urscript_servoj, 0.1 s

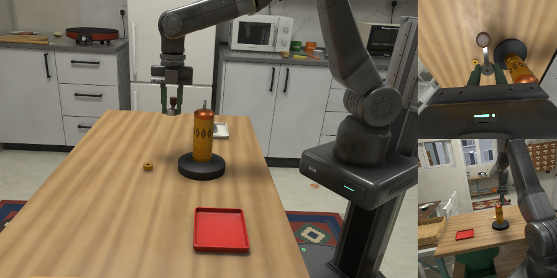R joints 29 42 68 8 70 -87, 550 -300 159, 7 10 -99, -82 57 0, 29. Torso joints 443. Camera 991 469 452, -55 -74 -39, -81 58 6
servoj([0.5023, 0.7272, 1.1896, 0.1375, 1.2141, -1.5175])
rq_move(187)
set_torso([0.443])

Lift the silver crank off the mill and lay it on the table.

servoj([0.5305, 0.8256, 1.1544, 0.1598, 1.1501, -1.5626])
rq_move(254)
